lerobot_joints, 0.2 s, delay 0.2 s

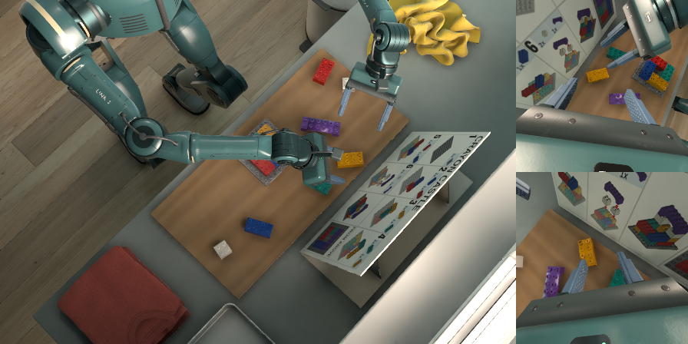R joints 78 1 -77 49 -103 54 -6, 655 87 71, 38 48 -79, 78 -62 0, 54. L joints 77 42 -65 71 -80 72 -41, 617 195 139, 25 -57 -78, -91 -42 1, 86. Torso joints 258. Base. Camera 951 -405 1711, -24 20 -95, 68 74 -2
{"right_j1.pos": 78.3, "right_j2.pos": 1.3, "right_j3.pos": -77.4, "right_j4.pos": 49.2, "right_j5.pos": -103.1, "right_j6.pos": 53.9, "right_j7.pos": -6.1, "right_grip.pos": 49, "left_j1.pos": 76.8, "left_j2.pos": 41.6, "left_j3.pos": -64.8, "left_j4.pos": 70.8, "left_j5.pos": -79.9, "left_j6.pos": 72.5, "left_j7.pos": -41.2, "left_grip.pos": 78, "t1.pos": 257.6, "forward.pos": 0.0, "left.pos": 0.0, "turn_left.pos": 0.0}

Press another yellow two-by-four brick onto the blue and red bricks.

{"right_j1.pos": 78.4, "right_j2.pos": -9.0, "right_j3.pos": -77.9, "right_j4.pos": 37.4, "right_j5.pos": -103.3, "right_j6.pos": 51.6, "right_j7.pos": -7.6, "right_grip.pos": 49, "left_j1.pos": 80.2, "left_j2.pos": 36.0, "left_j3.pos": -63.6, "left_j4.pos": 54.0, "left_j5.pos": -75.9, "left_j6.pos": 81.8, "left_j7.pos": -59.9, "left_grip.pos": 78, "t1.pos": 257.6, "forward.pos": -0.1, "left.pos": 0.0, "turn_left.pos": 0.0}
